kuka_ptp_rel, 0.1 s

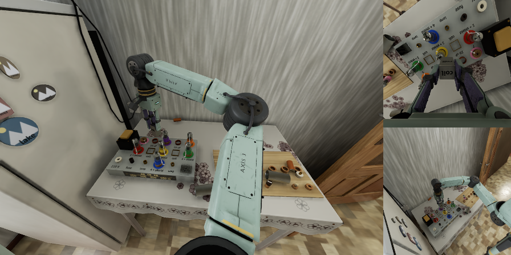R joints 6 111 -77 88 -69 103 -79, 613 343 220, 0 -1 -100, 25 97 -1, 31. Torso joints 573. Base. Head 20 38. Camera 237 30 565, 74 27 -62, 34 -94 0

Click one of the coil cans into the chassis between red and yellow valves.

PTP_REL {A1 -1.08, A2 -1.32, A3 -0.52, A4 0.80, A5 -1.05, A6 -1.04, A7 -2.72}
GRIP(21.0)
